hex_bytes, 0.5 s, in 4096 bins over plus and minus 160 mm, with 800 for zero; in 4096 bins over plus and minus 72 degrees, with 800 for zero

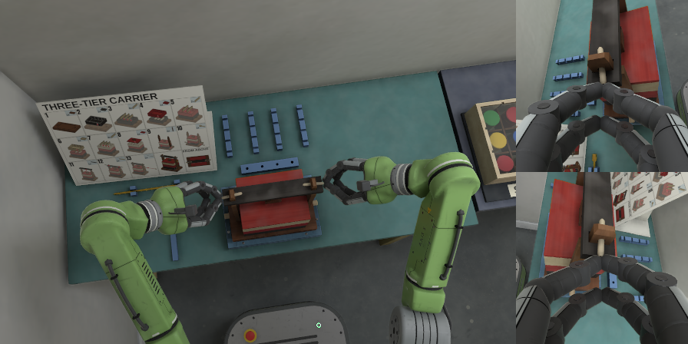R 157 962 243, -71 69 16, -13 -34 93, 0, tips 18 -6 146, 18 5 147, -18 5 146, -18 -6 146. L -109 961 204, 64 69 35, 14 34 -93, 0, tips 18 5 147, 18 -5 147, -18 -7 146, -18 4 146. Base. Camera 1235, -1 96 26, 100 1 0

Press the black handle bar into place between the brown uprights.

809816811800800800FF080979A83180088584B8008908498007768478027E1806800800800FFF7FF7F37FA80081C7E980081A7F48007DF7ED800800800
